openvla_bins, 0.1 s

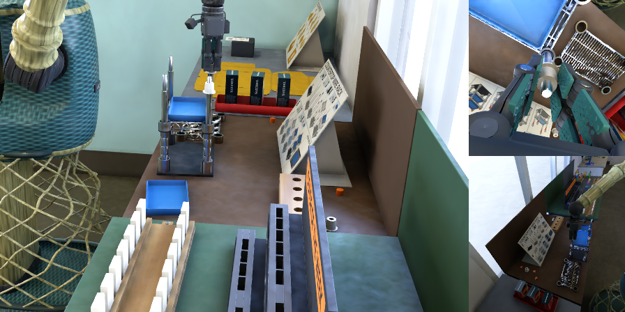R -69 -276 1947, -4 93 38, -23 -38 90, 22. Base. Camera 753, 5 -93 -38

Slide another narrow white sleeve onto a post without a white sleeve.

128 128 128 128 128 128 91 128 128 128
